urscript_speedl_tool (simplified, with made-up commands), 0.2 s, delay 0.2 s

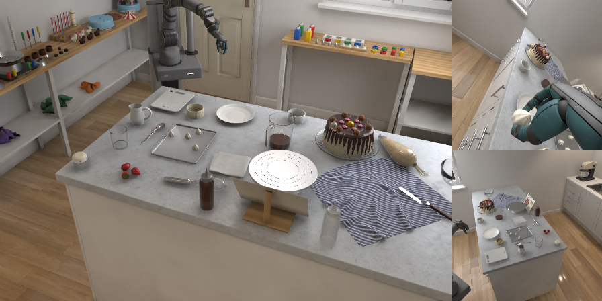R -12 914 2277, 0 100 0, 71 0 -71, 13, tips 13 22 104, 13 58 105, 5 37 54. Base. Camera 1162, 1 57 82, 100 -1 0

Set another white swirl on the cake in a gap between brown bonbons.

speedl(in_tool([0.001, -0.002, 0.000, 0.00, 0.00, 0.00]), a=5)
rq_move(255)
set_thumb([0.000, 0.000, 0.000])
set_index([0.000, 0.000, 0.000])
set_middle([0.000, 0.000, 0.000])
set_base([0.090, 0.243, -0.17])
